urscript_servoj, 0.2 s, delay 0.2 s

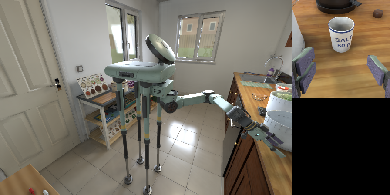R joints -46 94 80 117 136 71 111, 851 -132 978, 85 -15 -50, -17 -99 0, 86. Torso joints 603. Base. Camera 465 -845 1467, -42 81 -41, 89 46 -1
servoj([-0.7997, 1.6441, 1.3978, 2.0495, 2.3778, 1.2316, 1.9310])
rq_move(73)
set_torso([0.603])
set_base([0.000, 0.000, 0.0000])

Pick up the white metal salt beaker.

servoj([-0.7553, 1.6345, 1.4266, 1.9542, 2.3947, 1.1813, 1.9566])
